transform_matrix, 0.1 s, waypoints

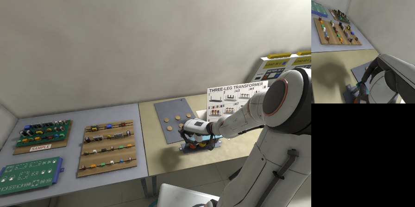R 461 80 98, -4 7 -100, 51 86 4, 0, tips 23 50 155, 26 80 157, 10 63 96, -15 59 85, -31 58 77. Base. Camera 19 174 859, 67 15 -73, 22 -98 0
matrix: -0.858 0.513 -0.043 0.461 0.510 0.858 0.067 0.080 0.071 0.036 -0.997 0.098; gripper: 0.000; thumb: 0.023 0.050 0.155; index: 0.026 0.080 0.157; middle: 0.010 0.063 0.096; ring: -0.015 0.059 0.085; little: -0.031 0.058 0.077
base: 0.000 0.000 0.000

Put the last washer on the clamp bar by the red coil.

matrix: -0.857 0.515 -0.038 0.461 0.512 0.857 0.066 0.080 0.066 0.037 -0.997 0.098; gripper: 0.006; thumb: 0.024 0.046 0.155; index: 0.025 0.087 0.157; middle: 0.010 0.063 0.099; ring: -0.015 0.059 0.088; little: -0.031 0.057 0.079
